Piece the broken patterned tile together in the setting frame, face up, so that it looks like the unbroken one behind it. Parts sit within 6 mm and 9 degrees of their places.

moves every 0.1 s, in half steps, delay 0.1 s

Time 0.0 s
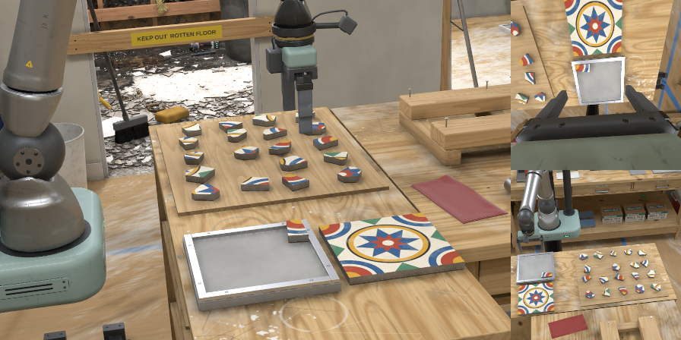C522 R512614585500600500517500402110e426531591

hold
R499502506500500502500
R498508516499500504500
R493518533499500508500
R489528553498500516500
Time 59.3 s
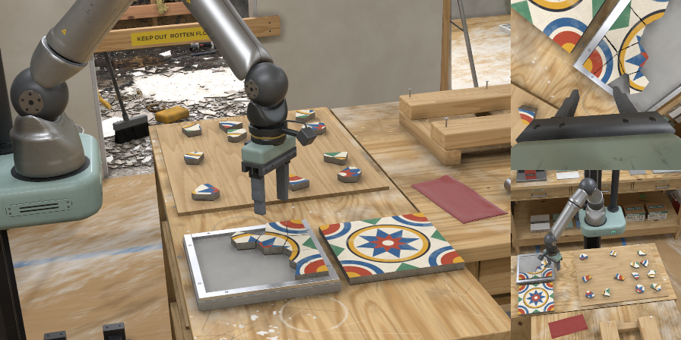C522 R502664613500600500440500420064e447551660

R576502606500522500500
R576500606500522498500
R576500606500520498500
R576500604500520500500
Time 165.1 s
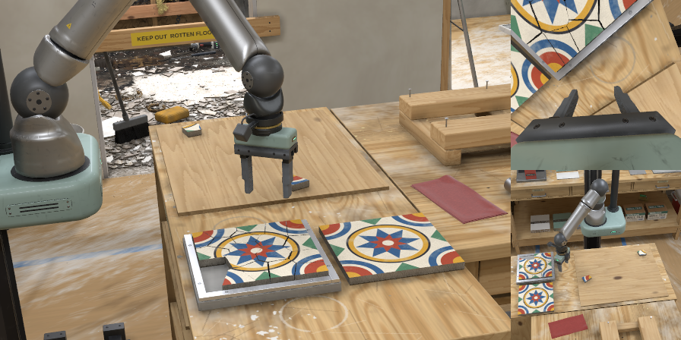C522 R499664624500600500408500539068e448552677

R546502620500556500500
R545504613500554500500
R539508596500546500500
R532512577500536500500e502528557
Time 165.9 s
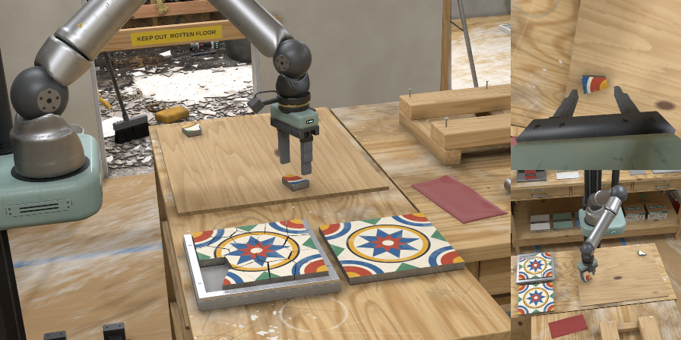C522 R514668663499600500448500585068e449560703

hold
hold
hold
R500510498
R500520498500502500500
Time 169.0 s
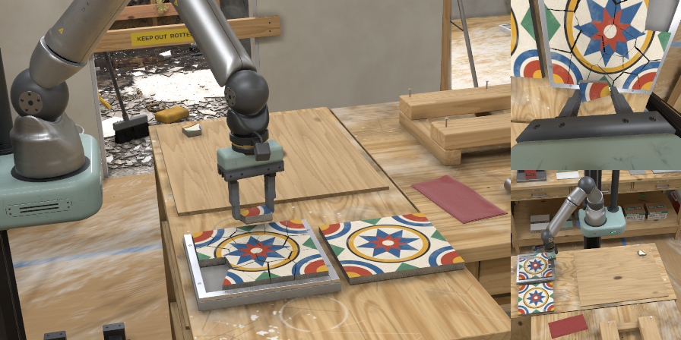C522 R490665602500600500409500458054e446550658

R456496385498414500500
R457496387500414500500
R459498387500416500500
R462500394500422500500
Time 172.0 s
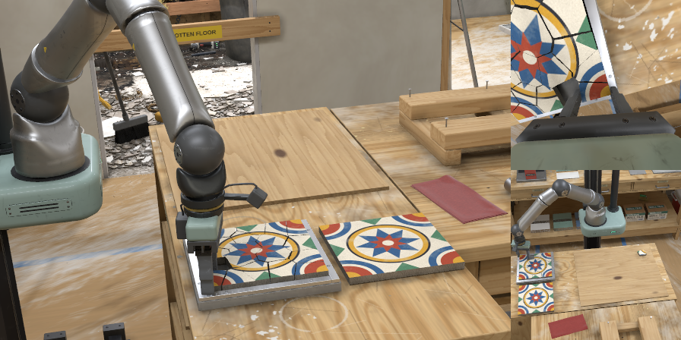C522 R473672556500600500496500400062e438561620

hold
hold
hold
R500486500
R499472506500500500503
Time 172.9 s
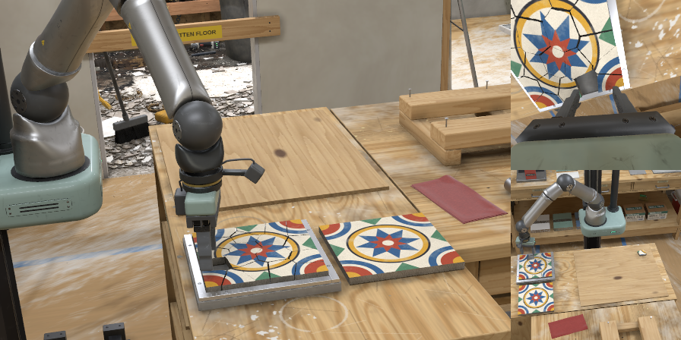C522 R473665567500600500497500400062e435554627

R489498622500490500500
R491500624502490500500
R491500624502488500500
R491500622500488500500
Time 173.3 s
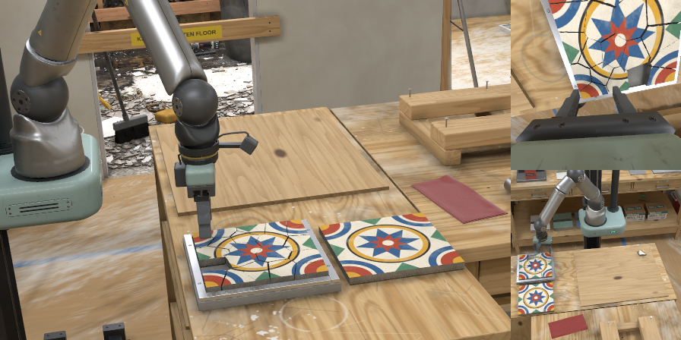C522 R470664594500600500505500400062e429543642

R491500622500488502500
R491500622502490502500
R491500622502490500500
R489500622500488500500
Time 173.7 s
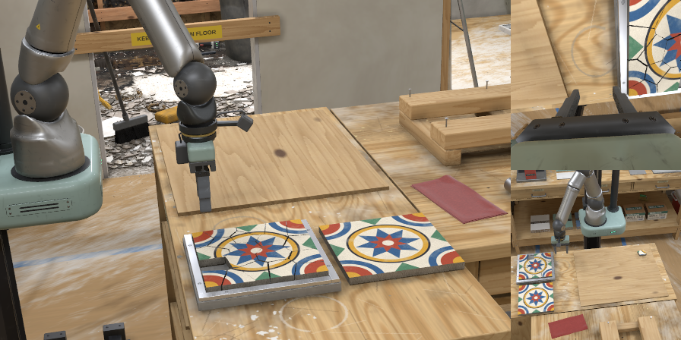C522 R468664621500600500513500401062e423536655

R491500624500488500500
R491500624502490500500
R491500622502490500500
R491500622502488500500
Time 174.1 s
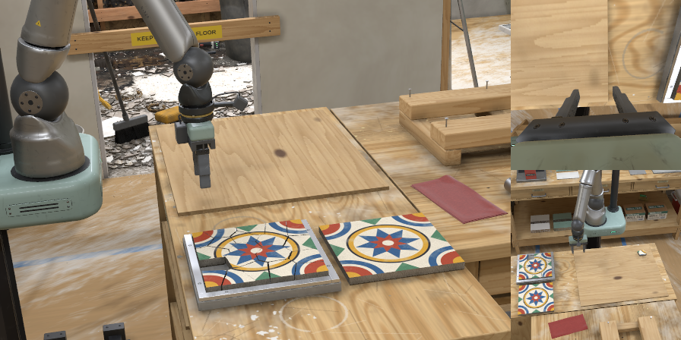C522 R466664649500600499522499402062e416532665

R491500622500488500500
R491498622500490500500
R489500622502490500500
R491500622502488500500
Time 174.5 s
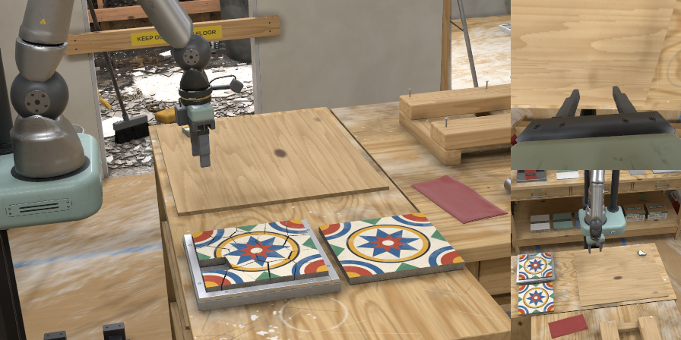C522 R464664676500600499530499405062e412531673

R491500622502488500500
R491500624502490500500
R491500622500490500500
R491500622500488500500
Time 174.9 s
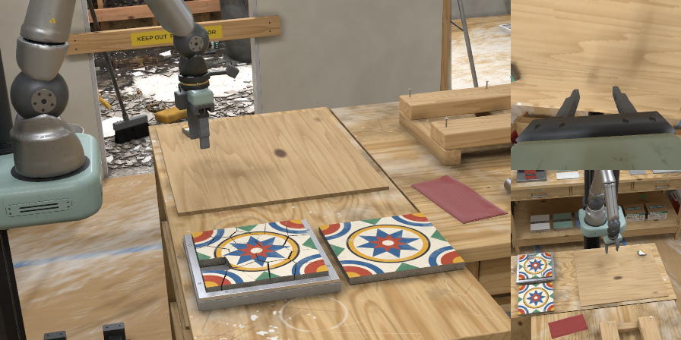C522 R462664703500600499538499407062e413532681

R491500622502488500500e511514554
R491500622502490500500
R491502620500490500500
R492504614500490500500
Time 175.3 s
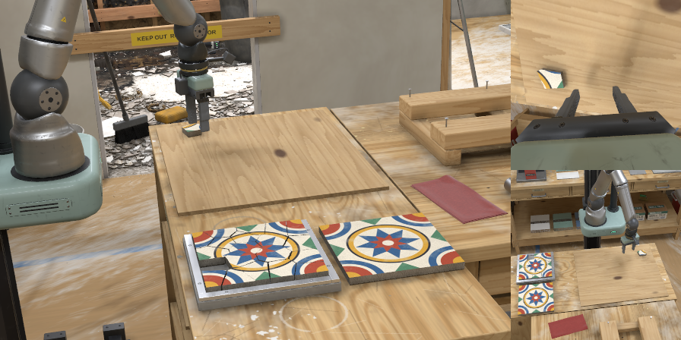C522 R460664730500600499546499411062e415535693

R492508598502492500500
R493512578
R495514548
R498514526
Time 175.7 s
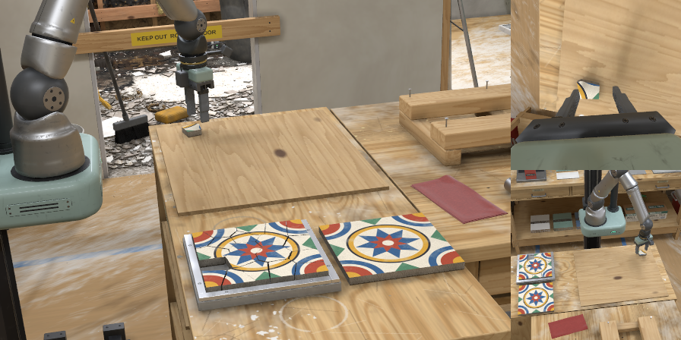C522 R458666749500600500550500413062e418539704

R501508510
hold
hold
hold
hold
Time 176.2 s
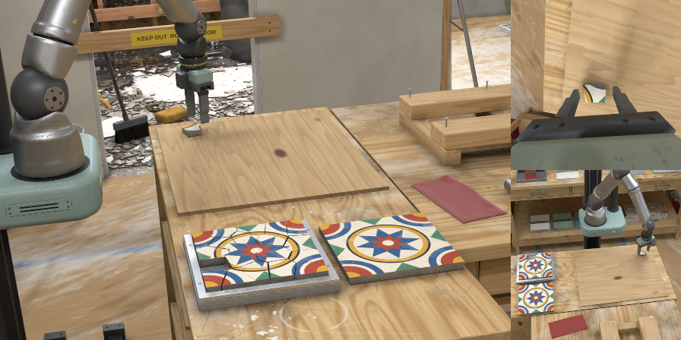C522 R458668752500600500550500413062e419541707

R498508500500496500500
R498518502500494500500
R497522504500496500500
R500522502500498500500
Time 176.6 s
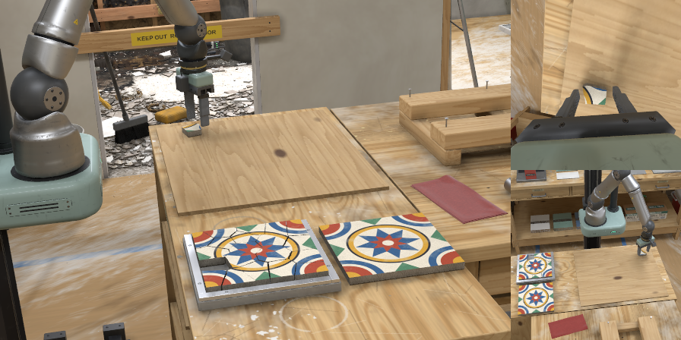C522 R458670752500600500552500415062e420542708

R500518500
R500512500
R500506500
hold
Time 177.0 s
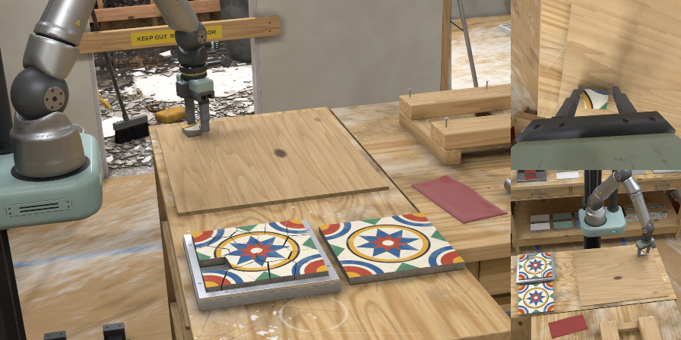C522 R458674753500600500553500415062e422544710

hold
R500498500500500500475
hold
R500500500
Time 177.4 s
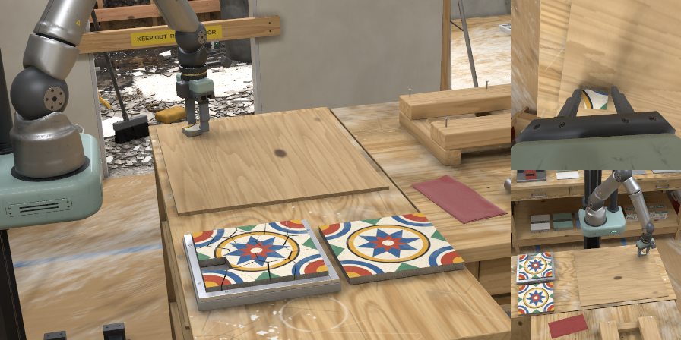C522 R458674753500600500552500415057e422544710

hold
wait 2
R500486500
R499470492
R504462460500504500500
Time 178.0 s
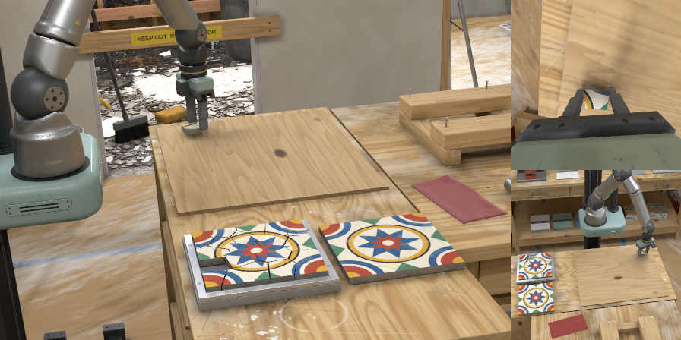C522 R458673753500600500552500415047e422543709

R509466422500510500500
R511478394500522500500
R511490380500532500500
R511496374500536500500
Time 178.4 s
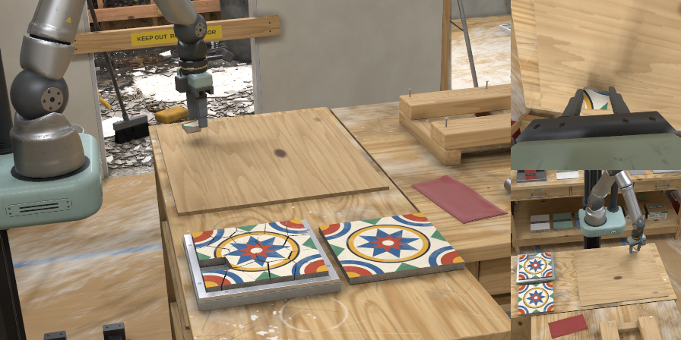C522 R459666734500600500542500409047e417537698

R512498372498536502500
R511498374498536502500
R511498374498536500500
R511498374500538500500
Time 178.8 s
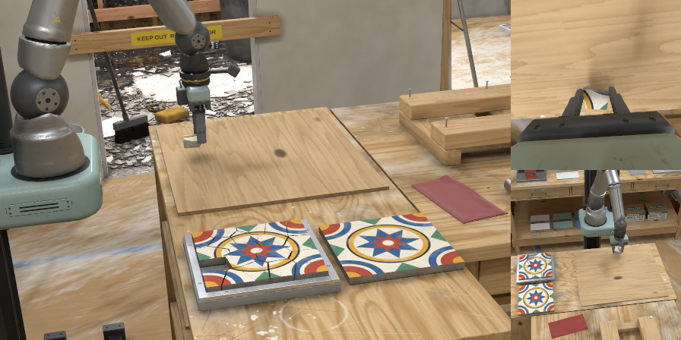C522 R462665706500600500515500401047e414533687

R513498375500538500500
R513498377498536500500
R511496376498536500500
R511496374500538500500
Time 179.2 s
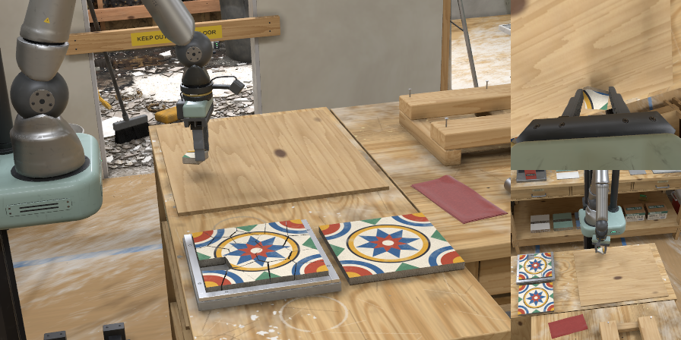C522 R465665678500600500487500401047e413531678

R511498374500538500500
R511498374498536500500
R513498375498536500500
R513498375498536502500
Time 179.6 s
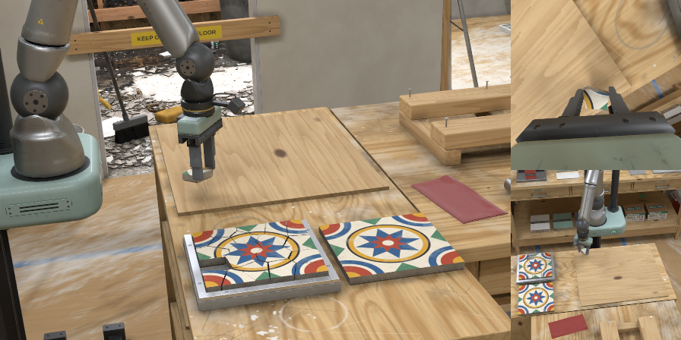C522 R467664650500600500459500409047e416532670

R513498375498536500500
R511498374500538500500
R511498376500538500500
R513498377498536500500
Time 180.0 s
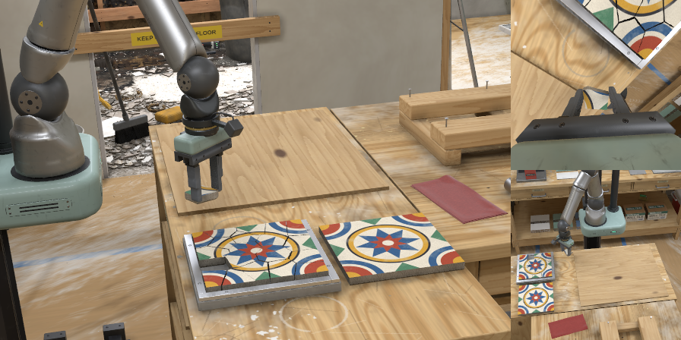C522 R470664626500600500437500422047e424536662

R511498376498536500500
R511498374500536500500
R513498375500536500500
R513498379498536500500
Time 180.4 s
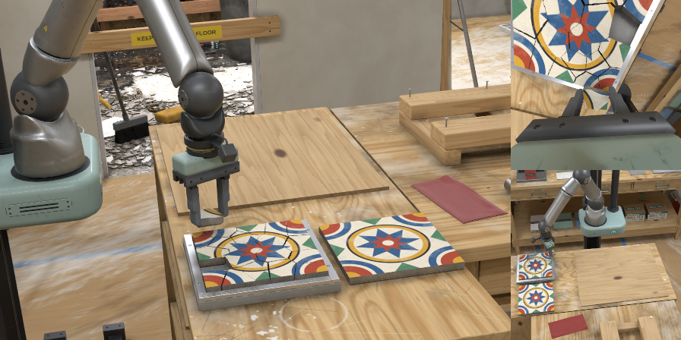C522 R473663594499600501416500446047e433542650

R510498382498534500500
R508502398500524500500
R507506418500514498500
R505506446
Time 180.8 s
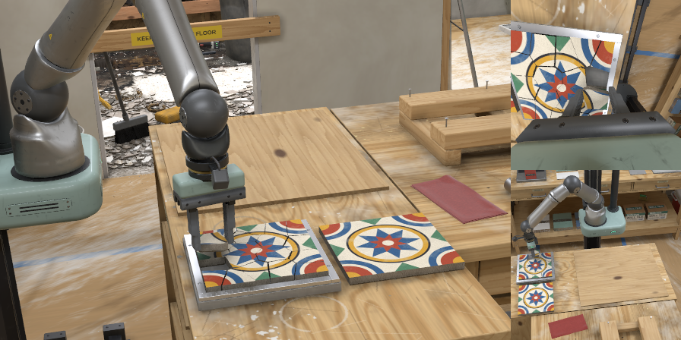C522 R475663570499600501406499465047e441552638

R504506470498502500500
R504506488
hold
R500498500
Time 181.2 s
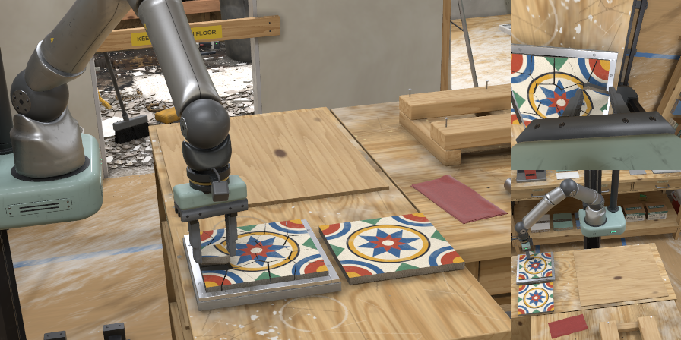C522 R476665564500600500406500467047e443557633

hold
hold
R500506500
R502512500
R502516500
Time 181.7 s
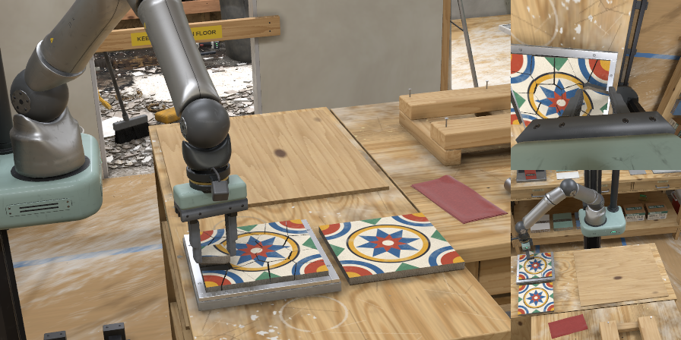C522 R476665564500600500406500467047e443557632

R500514500
R500512500
R502510500
R502508500
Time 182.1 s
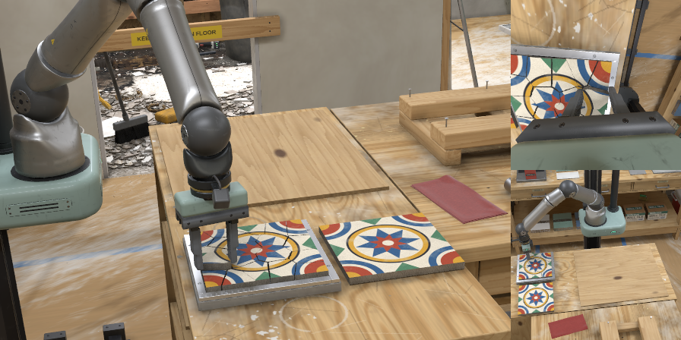C522 R476668564500600500406500467047e444558631

R500506500
R500504500
hold
hold
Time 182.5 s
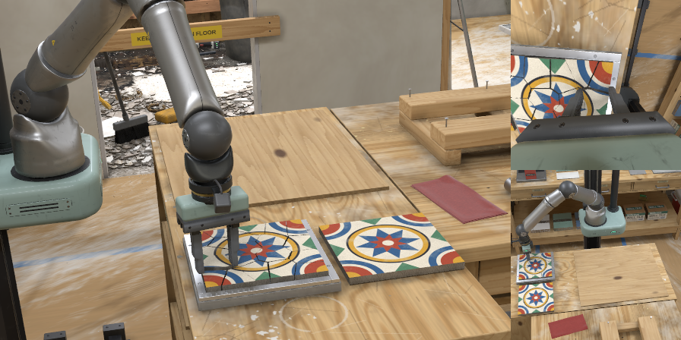C522 R476670564500600500406500467047e444559631

hold
R498500500500500500510
R498500500500500500505
hold
hold
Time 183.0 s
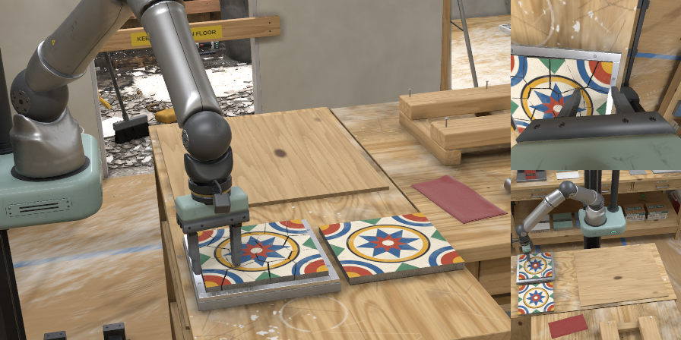C522 R476670564500600500406500467054e444559631

hold
hold
R500486500
R502468500500498500540
R507440505500484500540
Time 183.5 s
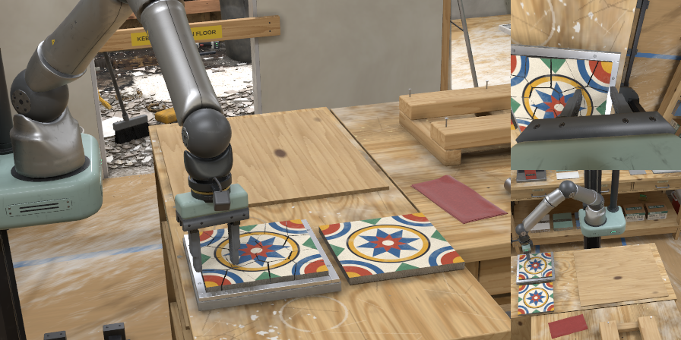C522 R476669564500600500406500467052e444558631

R515420510500466500540e478468525
R535408523500450500518
R554408536502440500500
R567414544502436500500
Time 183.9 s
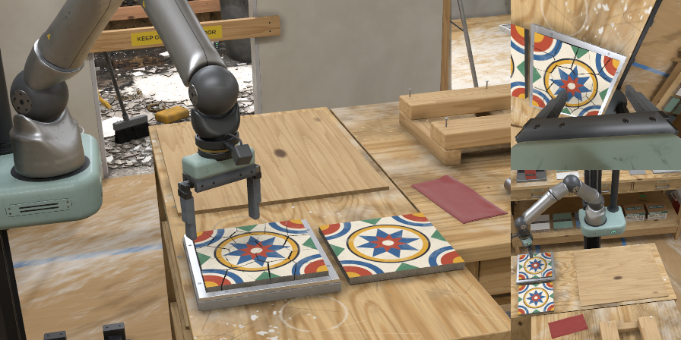C522 R482650568500600500420500441110e439552636

R567424544500440500500
R557438538500450500500
R546452533500460500500
R531468521500476500500
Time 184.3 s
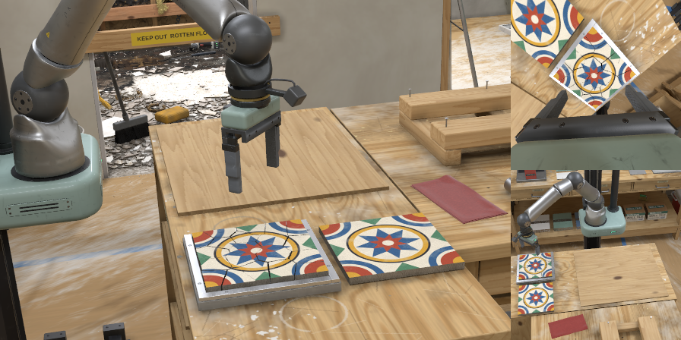C522 R495634577500600500451500413110e437548641

R518480513500490500500
R509492505
hold
hold
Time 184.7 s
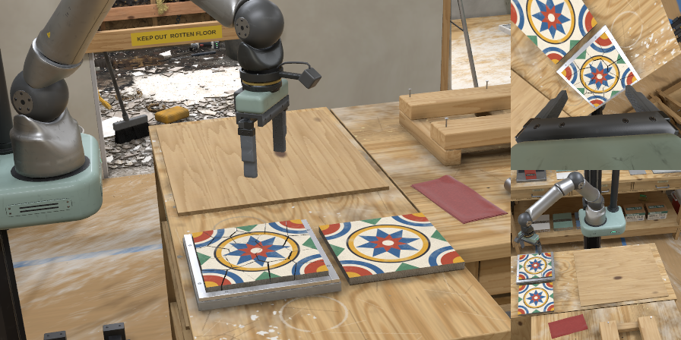C522 R499630579500600500459500409110e438548642

hold
hold
hold
hold
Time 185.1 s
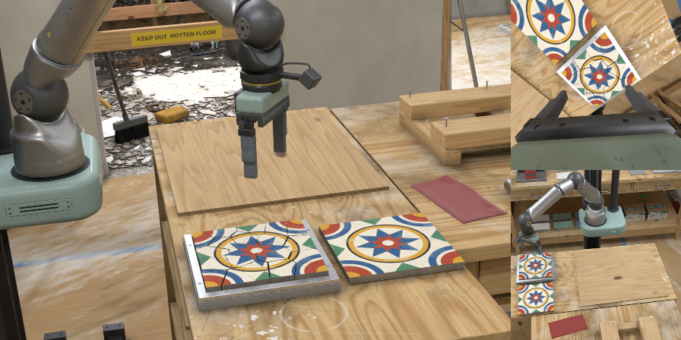C522 R499630579500600500458500409110e438548642

hold
hold
hold
hold
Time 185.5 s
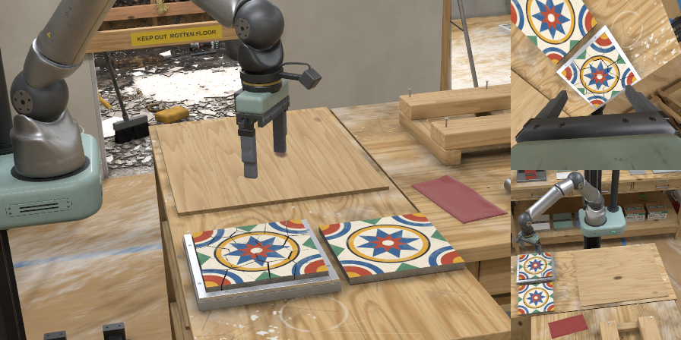C522 R499630579500600500458500409110e438548642

done
